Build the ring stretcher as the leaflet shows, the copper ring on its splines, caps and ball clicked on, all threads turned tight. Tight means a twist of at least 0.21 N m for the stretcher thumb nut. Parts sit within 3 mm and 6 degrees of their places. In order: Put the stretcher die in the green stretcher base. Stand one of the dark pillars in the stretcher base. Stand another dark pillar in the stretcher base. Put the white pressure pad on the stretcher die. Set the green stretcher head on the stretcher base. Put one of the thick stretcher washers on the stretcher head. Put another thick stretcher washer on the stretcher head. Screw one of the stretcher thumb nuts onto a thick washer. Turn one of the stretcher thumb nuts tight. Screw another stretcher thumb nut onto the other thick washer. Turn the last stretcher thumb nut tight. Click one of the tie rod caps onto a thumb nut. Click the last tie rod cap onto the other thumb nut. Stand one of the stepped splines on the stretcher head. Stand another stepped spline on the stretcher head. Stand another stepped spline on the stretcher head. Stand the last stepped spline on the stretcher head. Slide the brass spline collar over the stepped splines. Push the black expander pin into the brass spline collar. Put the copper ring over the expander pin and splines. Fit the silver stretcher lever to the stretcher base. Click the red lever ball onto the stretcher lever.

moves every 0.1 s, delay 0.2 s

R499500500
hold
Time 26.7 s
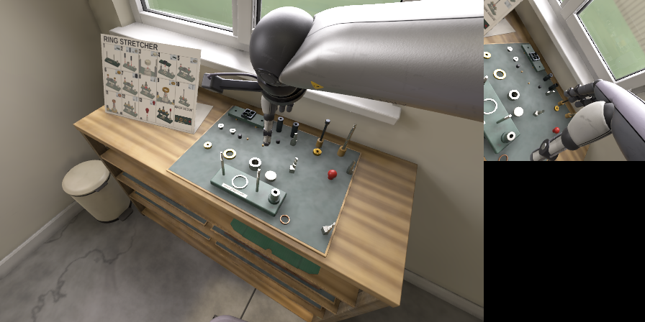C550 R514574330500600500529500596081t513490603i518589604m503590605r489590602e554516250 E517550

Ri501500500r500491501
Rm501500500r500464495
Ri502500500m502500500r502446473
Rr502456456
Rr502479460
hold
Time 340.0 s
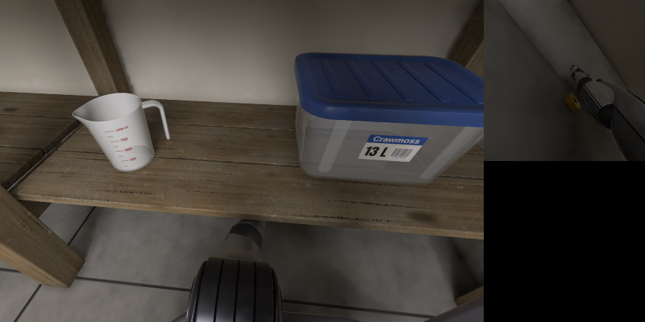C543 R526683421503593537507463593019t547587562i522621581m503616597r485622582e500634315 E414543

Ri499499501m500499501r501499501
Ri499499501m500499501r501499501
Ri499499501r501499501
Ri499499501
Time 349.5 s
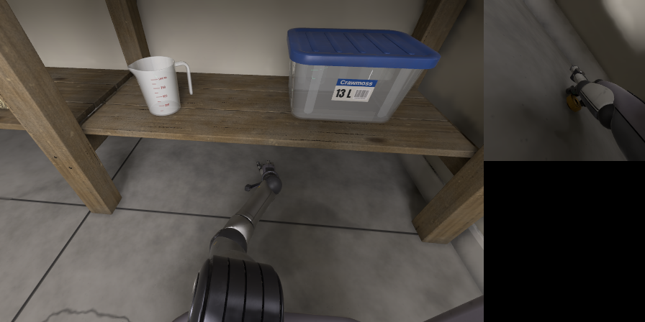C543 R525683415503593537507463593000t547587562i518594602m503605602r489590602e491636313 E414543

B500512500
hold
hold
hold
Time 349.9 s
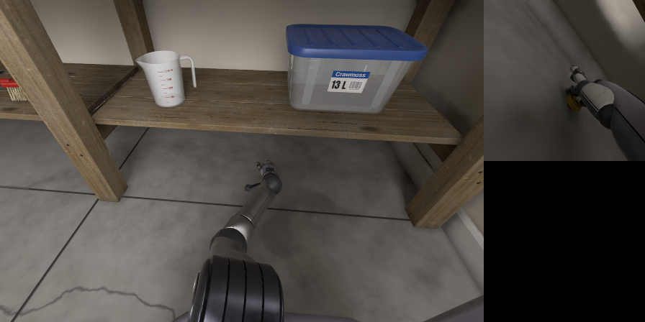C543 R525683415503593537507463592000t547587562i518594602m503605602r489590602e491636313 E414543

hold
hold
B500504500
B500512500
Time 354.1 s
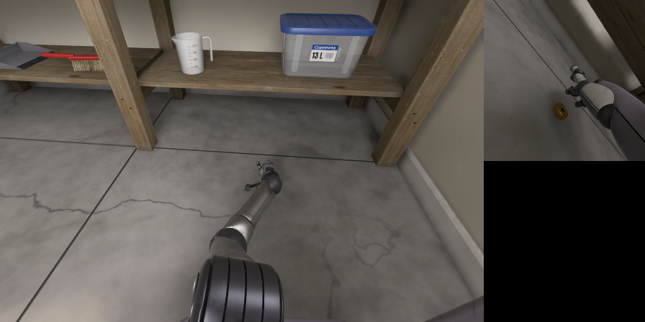C543 R525683415503593537507463593000t547587562i518592603m503605602r489590602e491637313 E414543

R500469500i500502499e499472500
R500471500e500472500
R500472500e501472500
R500471500e500472500
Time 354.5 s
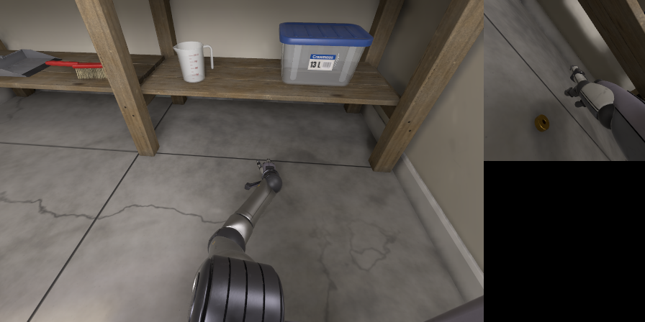C543 R525681415503593537507463593000t547587562i518590604m503605602r489590602e490636313 E414543

R500472500e500472500
R500472500e501472500
R500471500e500472500
R500471499e500472500
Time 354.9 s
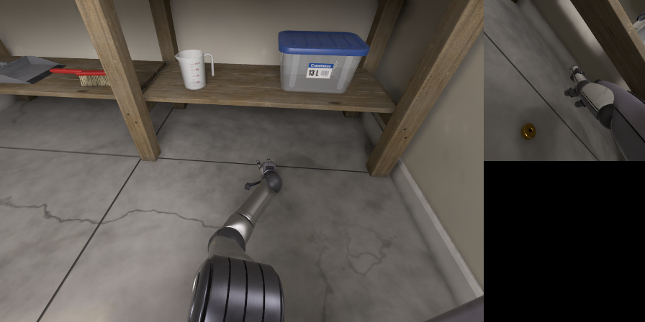C543 R525682415503593537507463593000t547587562i518590604m503605602r489590602e490636313 E414543

R500470499i500502499e500472500
R500472499e501472500
R500471500e501472500
R500472500e501472500
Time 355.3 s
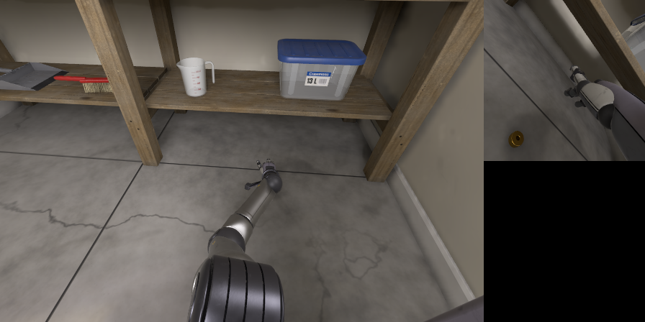C543 R525682415503593537507463593000t547587562i518590604m503605602r489590602e490637313 E414543

R500471500i500502499e501472500
R500471500e500472500
R500472500e501472500
R500472500i500502499e501472500
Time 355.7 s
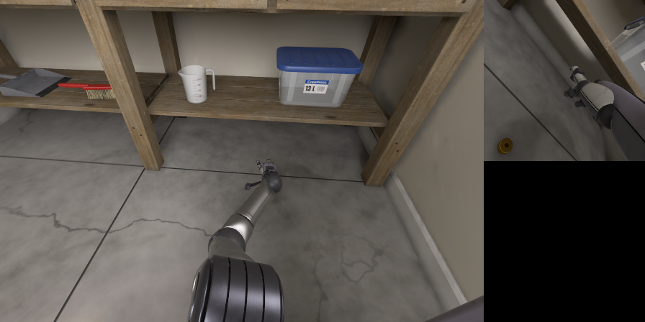C543 R525682415503593537507463593000t547587562i518588604m503605602r489590602e490637313 E414543

R500471500e501472500
R499472500e500472500
R499474500i500502499e501472500
R499479499e503474500
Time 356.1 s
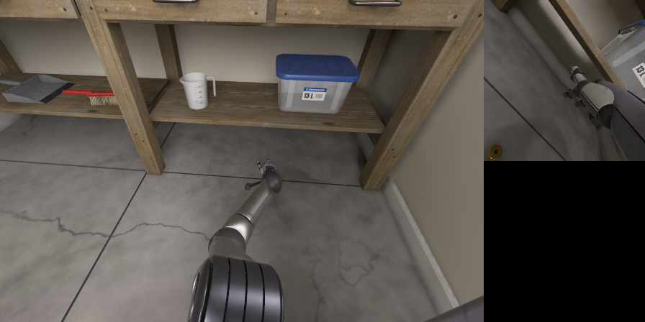C543 R525682415503593537507463593000t547587562i518587605m503605602r489590602e490637313 E414543

R500485499e503481500
Ri500502499
hold
hold
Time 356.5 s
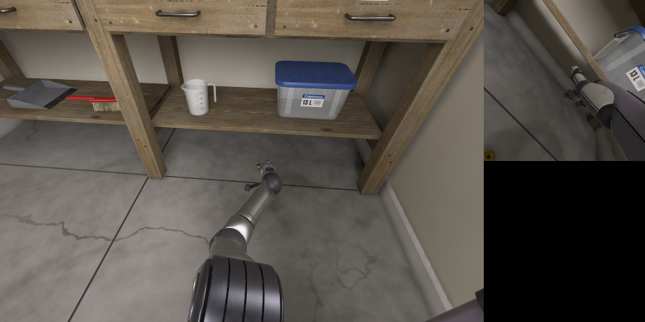C543 R525683415503593537507463593000t547587562i518585605m503605602r489590602e491636313 E414543

R500498500i500502499
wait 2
Ri500502499
R499498500
R498496500501500500500
R497493500502499500500i500502499e492497502
R495490500503499499500e486495504
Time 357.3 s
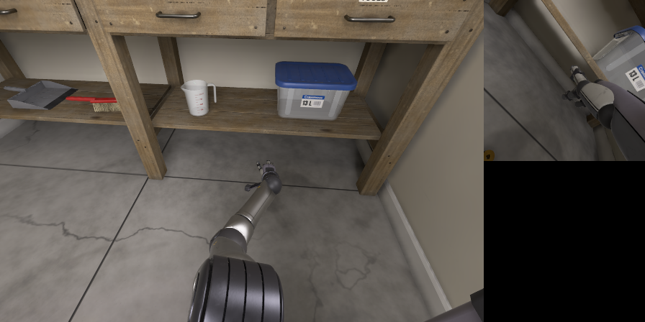C543 R525683415503593537507463593000t547587562i517582606m503605602r489590602e491636313 E414543

R495487499504499499500e481492506
R494486498504499498500i500502499e476490506
R494486495505499498500e473487507
R495487491505499497500e469483508
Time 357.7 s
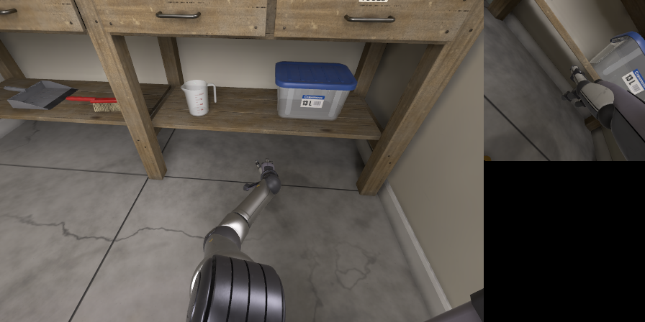C543 R523681415503592540506460591000t547587562i517581607m503605602r489590602e487635313 E414543

R495491485504499497500i500502499e467479509
R494496479503500497500e465474510
R492503472501500496500e464470510
R488510465499501496500i500502500e464465511
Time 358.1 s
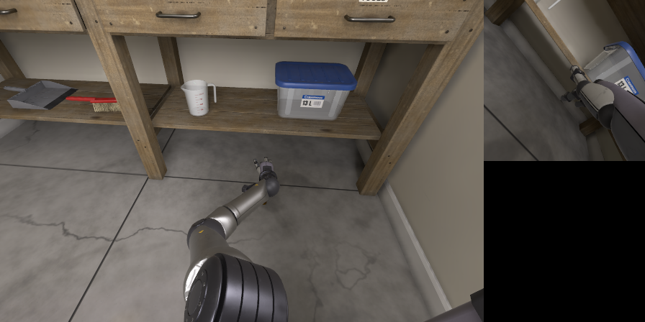C543 R522677412505589545504455589000t547587562i517579607m503605602r489590602e478630316 E414543

R482518457497500496500e466461511
R474525449494500496500e468457511
R463530441492498496500i500504499e471453510
R450532435490496496500i501505499e475450510
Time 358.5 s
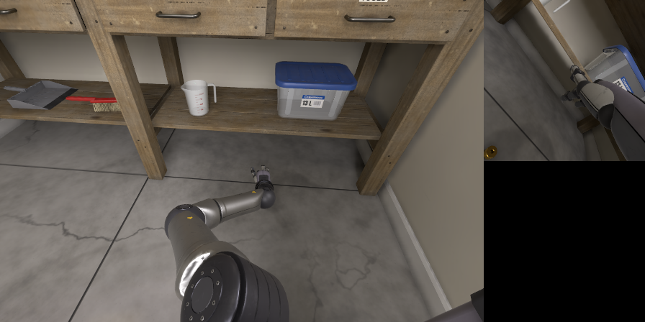C543 R518680401509589545503455589000t547587562i517580607m503605602r489590602e467620319 E414543

R436531429488493497500e479449509
R424527425487490498500i500504499e484447509
R411521422486487499500i500503499e488446508
R394515417483481499500i500503499e490446505
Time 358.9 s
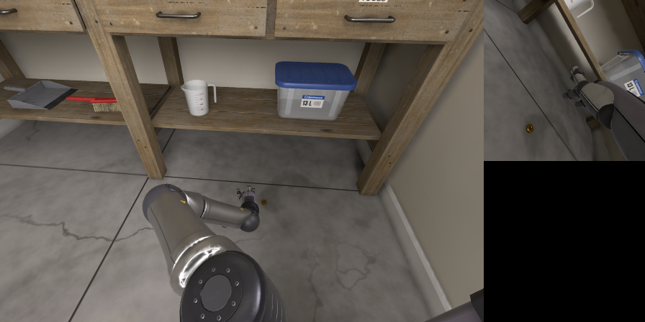C543 R503690381511593536497464593000t547587562i518585606m503605602r489590602e458605322 E414543

R372509406479473498500i500503499e484446496
R357499395476464497500
R354485387477457497500i500503499e476448479
R364469385480452498500i500503499e480447477
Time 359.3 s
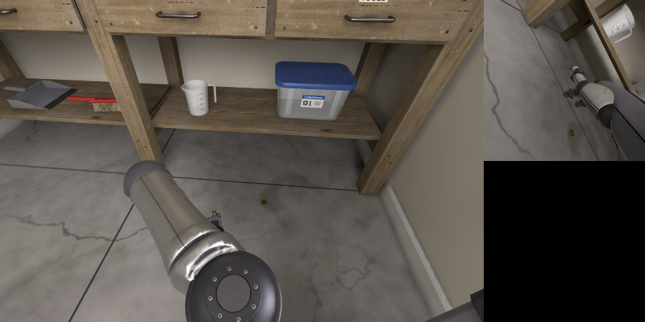C543 R469696354507598520477482596000t547587562i518588605m503605602r489590602e453589323 E414543

R381456389485451499500i500503499e488448479
R400448397489452501500i500503499e491451478
R421445408493455502500i500503499e495455479
R440447420497459503500e498461481
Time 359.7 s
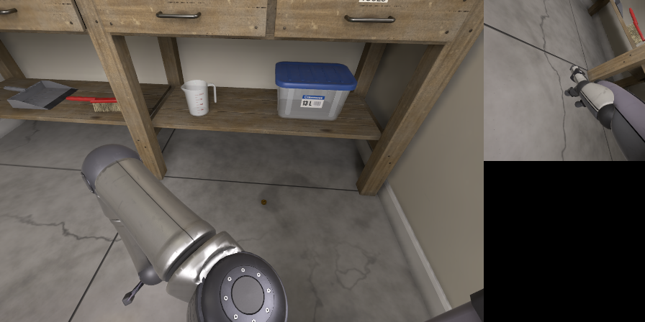C543 R426687319504600502433502575000t547587562i518591603m503605602r489590602e446572316 E414543

R455453433499465503500e500467484
R469462447500472503500e501475487
R479471462501479502500e502482491
R488482476500487502500e502489495
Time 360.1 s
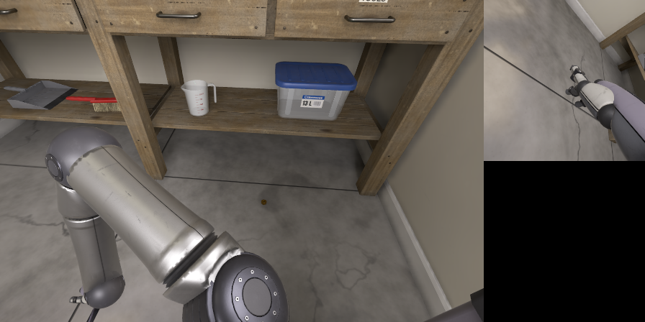C543 R407671294502600499408502540000t547587562i518593603m503605602r489590602e444559309 E414543

R494490488500493501500e501494497
Re501498500
hold
hold
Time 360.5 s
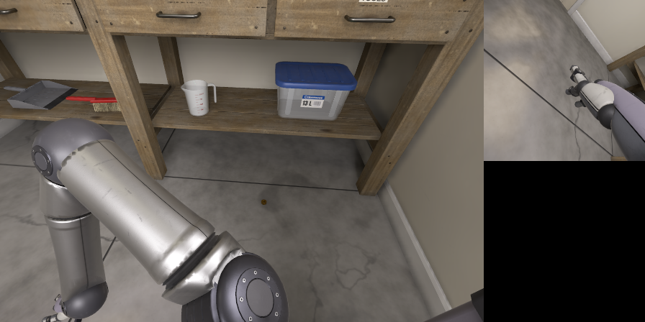C543 R403666286500600500403500526000t547587562i518593603m503605602r489590602e445554306 E414543

hold
Rt500500501
Rt512490506i501500500m501499500r500497500
Rt519468521i501498501m501494502r500476500
Rt508443535i502497502m502489503r501452485
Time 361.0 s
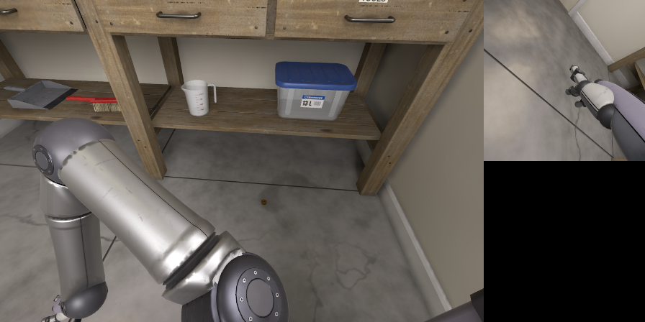C543 R403666286500600500403500525000t547587563i518593602m503605602r489590602e445554307 E414543

Rt477425537i501497502m502488503r502450463
Rt451430523i501498501m501490501r502468457
hold
Rt475480500
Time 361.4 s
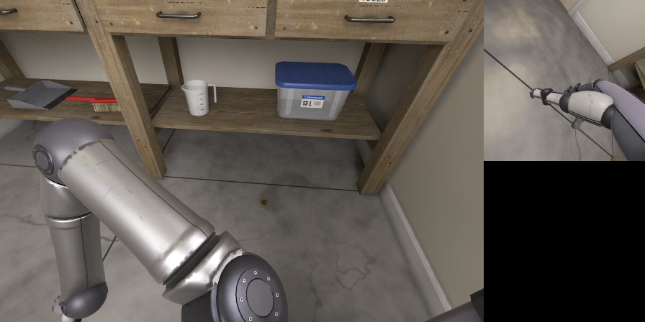C543 R403666286500600500403500525055t550524601i520590604m505593605r491537579e445554307 E414543

Rt490491497r500500495
Rt496496498r500500496 B500499499
B501497494
B502492485
